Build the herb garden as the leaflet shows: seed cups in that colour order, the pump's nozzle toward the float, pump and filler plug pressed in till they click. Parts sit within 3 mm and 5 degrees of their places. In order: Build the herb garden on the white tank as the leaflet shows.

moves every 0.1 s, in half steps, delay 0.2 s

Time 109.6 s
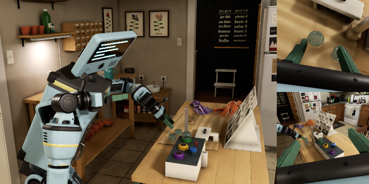C514 R477574522578506562562485423110e426645470 L548659663569571488484499401068e475613737

hold
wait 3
L500500498
hold
hold
hold
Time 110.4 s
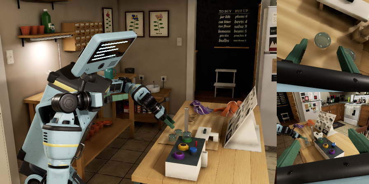C514 R477574522578506562562485423110e426645470 L549660666570571489485499401068e473613738

L514514497502498500500
L530530495
L534538495
L530538495
L522530497e516508487
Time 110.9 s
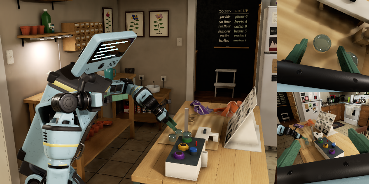C514 R477574522578506562562485423110e426645470 L554664665570571491486500401068e475614736

L514522499
L506512498
hold
hold
L500500502500500500477
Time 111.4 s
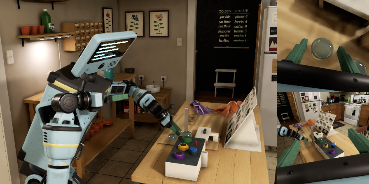C514 R477574522578506562562485423110e426645470 L558671664570571490486500401068e479617733

hold
L500500500
hold
L500500500500500500496
L500500500
hold
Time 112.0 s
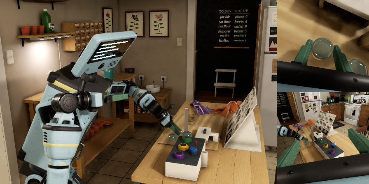C514 R477574522578506562562485423110e426645470 L558671665570571491486500401048e479617733

hold
L500484500
L500470500
L500460500
L500460500
L500474500
hold
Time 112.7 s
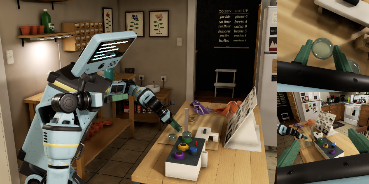C514 R477574522578506562562485423110e426645470 L558664665570571490486500401048e478615734

hold
hold
L481480479500506500500
L462456455500514500500
L454444440500516500500e512478496
L453444430500518500500e522476487
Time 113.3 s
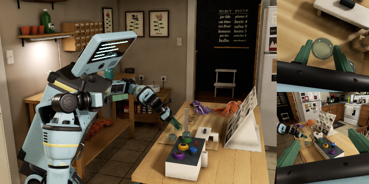C514 R477574522578506562562485423110e426645470 L557661664570571490486500401048e478614734

L455450422500520500500e531482477
L459456415500520502500e541486468
L465464409500518502500e552490454
L472472403500518500500e558492442
L480484399498518500500e558498434
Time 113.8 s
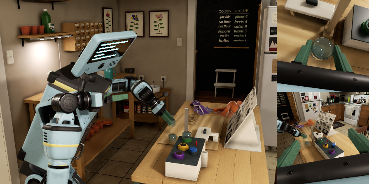C514 R477574522578506562562485423110e426645470 L544646643567571477467500406048e485609729

L486494396498518500500e557502426
L494500394500520500500e555502420
L502502396500520500500e547502420
L514502397498520500500e539504423
L522506399498520500500e533506425
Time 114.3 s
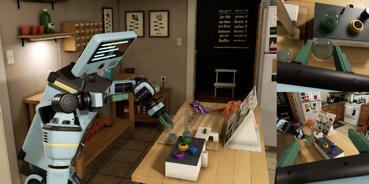C514 R478574522578506562562485423110e426645469 L539642615561571466451500413048e501608710

L531508405500518500500e529506425
L535506413500516500500e523504429
L533506429498514500500e516504443
L530504449498512500500
L517504473
